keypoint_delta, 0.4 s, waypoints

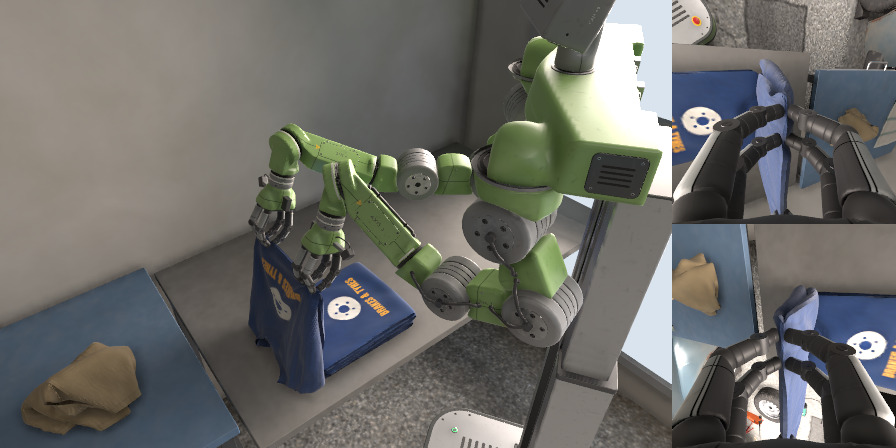R -219 788 990, -31 93 -22, 76 38 53, 1, tips 19 -10 146, 18 7 144, -18 8 144, -18 -10 145. L -101 789 822, -31 93 -21, -76 -38 -54, 1, tips 18 10 145, 18 -7 144, -18 -8 144, -18 9 145. Base. Camera 1106, -4 60 80, 100 6 0

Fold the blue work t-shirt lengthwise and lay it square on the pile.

R529533521514506508507501504t500517491i500478487m500477487r500526485 L529533521513506508507501503t500483491i500523487m500523487r500476487 B500500500
